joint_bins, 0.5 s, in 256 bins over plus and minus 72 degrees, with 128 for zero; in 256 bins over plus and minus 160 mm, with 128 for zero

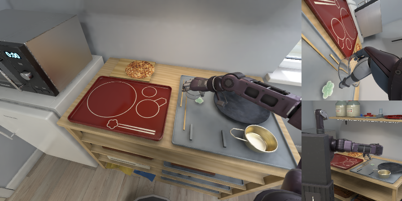R joints 62 70 -73 94 95 -33 -55, 548 -300 915, 43 -12 -89, 47 88 10, 79, tips 13 -7 104, 17 87 105, 4 83 105, -11 83 103, -23 79 90. Torso joints 662. Base. Head -10 48. Camera 128 -17 1381, 65 -11 -75, -17 -98 0

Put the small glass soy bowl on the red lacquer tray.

136 103 127 116 114 120 141 206 127 128 128 129 128 129 128 128 128 128 129 128 128 128 128 128 128 128 128 128 128
